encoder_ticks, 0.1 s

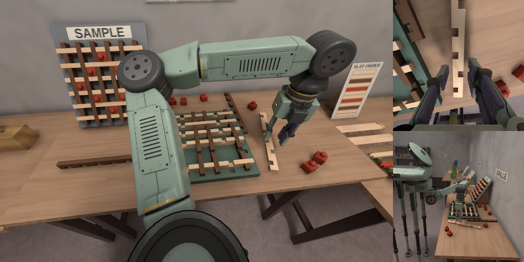R joints -16 112 73 113 63 96 -85, 512 -295 60, 0 0 -100, -29 -96 0, 34. Torso joints 505. Base. Head -7 47. Camera 235 -10 415, 68 -8 -73, -12 -99 0
1863,3327,2874,3331,2762,3145,1083,34,505,0,0,2048,1968,2582

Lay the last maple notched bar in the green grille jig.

1861,3320,2885,3341,2772,3135,1082,34,505,0,0,2048,1967,2582
